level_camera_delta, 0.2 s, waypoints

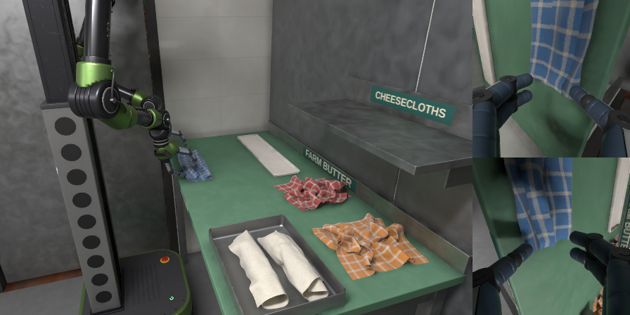R -200 540 1183, 65 73 21, 69 -68 23, 46, tips 0 -32 146, 12 31 147, -12 31 147. L -278 540 1421, 65 73 21, -70 68 -23, 46, tips 0 32 146, 12 -31 147, -12 -31 147. Base. Camera 1393, 0 39 92, 100 1 0

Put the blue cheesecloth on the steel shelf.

R495496500499500502510t500496500i500505500m500505500 L496496497499500502510t500505500i500495500m500495500 B500500500
